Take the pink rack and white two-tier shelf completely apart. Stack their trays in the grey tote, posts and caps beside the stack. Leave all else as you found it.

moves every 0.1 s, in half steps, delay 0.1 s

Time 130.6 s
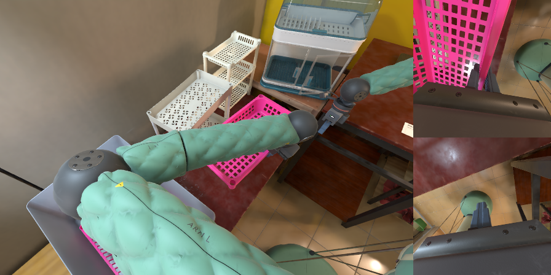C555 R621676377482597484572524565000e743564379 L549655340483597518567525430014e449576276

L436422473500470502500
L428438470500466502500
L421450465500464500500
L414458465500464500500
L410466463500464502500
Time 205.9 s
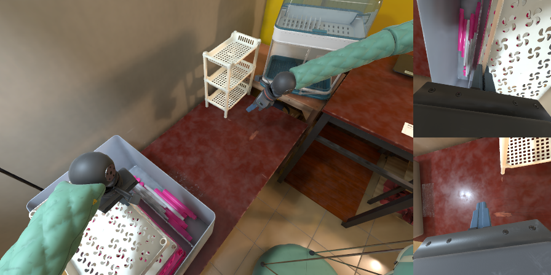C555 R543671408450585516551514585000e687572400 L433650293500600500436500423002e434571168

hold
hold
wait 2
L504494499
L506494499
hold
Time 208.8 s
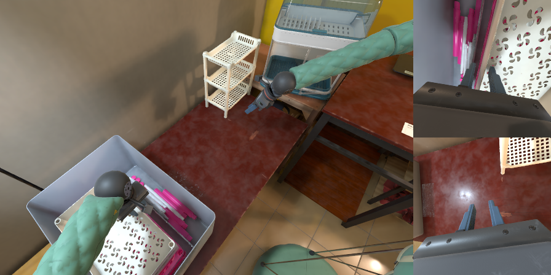C555 R543671408450585516551514585030e687572400 L434674294501600501437501422030e434579172

L502486498
L502468498
L502442500
L502416500
L504402499
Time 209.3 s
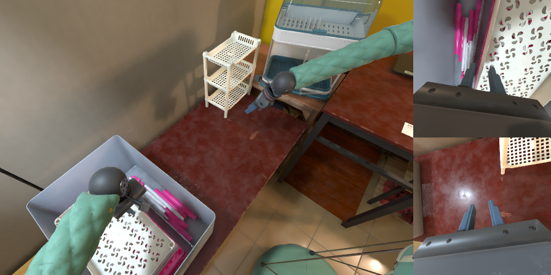C555 R543671408450585516551514585030e687572400 L434666293500600501437501422030e434577171

L504398497e496474503
L504394499
L502394500
L502412500
L502434500
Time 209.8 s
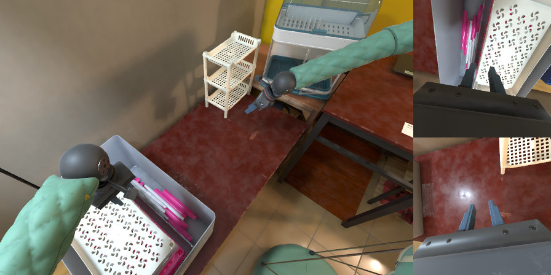C555 R543671408450585516551514585030e687572400 L434639293500600501437501422030e434569167

L502456500
hold
hold
hold
hold
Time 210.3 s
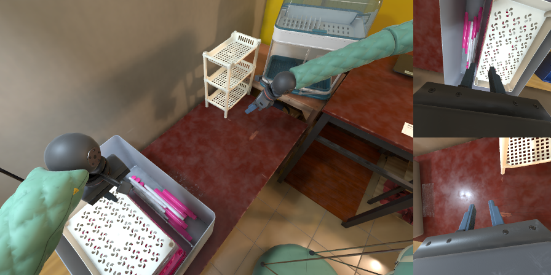C555 R543671408450585516551514585030e687572400 L434632293500600501437501422030e434568166

hold
hold
hold
hold
hold
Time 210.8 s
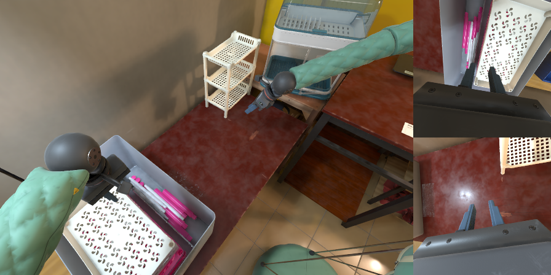C555 R543671408450585516551514585030e687572400 L434632293500600501437501422030e434568166

done
